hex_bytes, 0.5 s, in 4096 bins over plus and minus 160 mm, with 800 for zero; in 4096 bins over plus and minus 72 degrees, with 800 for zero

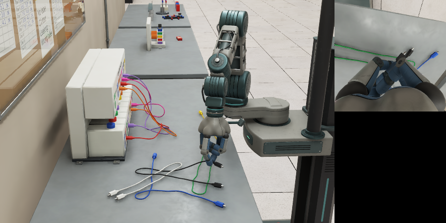R 157 729 1374, -2 98 -18, -61 -16 -78, 0, tips 0 8 149, -23 0 94, 0 22 157, 16 0 122. Base. Camera 789, 0 37 93, 100 1 0

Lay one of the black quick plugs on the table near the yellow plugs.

7227897B68057FC86EFFF80080080080080080080080080080C8007DE800800800
